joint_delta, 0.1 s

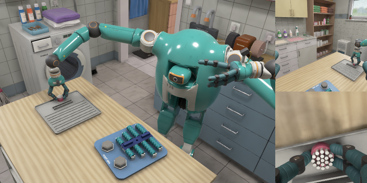R joints 70 95 -83 71 -69 67 19, 409 -625 27, 0 1 -100, -86 51 0, 27, tips 0 -22 145, 12 21 146, -12 22 146. L joints 46 65 14 120 110 -54 79, 444 175 452, 46 -88 -7, -89 -46 -3, 126, tips 0 75 145, 12 -74 147, -12 -74 147. Torso joints 466. Base. Camera 1205 297 855, -73 -38 -56, -47 88 3

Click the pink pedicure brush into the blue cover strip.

R519518511514494528508486t500519492i500485495m500485495 B500500500
